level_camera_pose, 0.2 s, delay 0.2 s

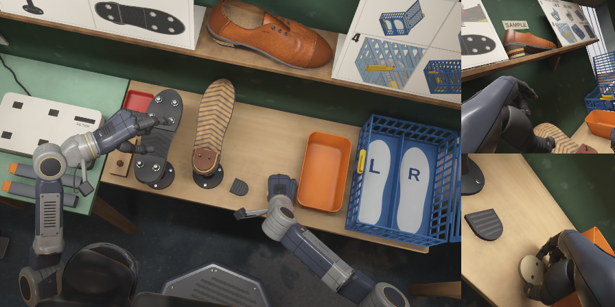R 139 1392 286, 14 99 0, 2 -1 100, 28, tips 15 16 124, 15 76 125, 6 44 69, -10 41 61, -21 40 55. L -159 1050 349, 73 67 14, -52 67 -53, 45, tips 15 -5 124, 15 -88 125, 6 -43 74, -9 -40 66, -21 -39 60. Base. Camera 1407, 0 96 28, 100 0 0
R535848322514599500502499600028t500500500i500500500m500500500r500500500l500500500 L460762337573567514448567447045t500500500i500500500m500500500r500500500l500500500 B500500500

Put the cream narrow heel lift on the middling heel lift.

R533841322514599501499499600013t500505500i500496500 Li500501499m500500499
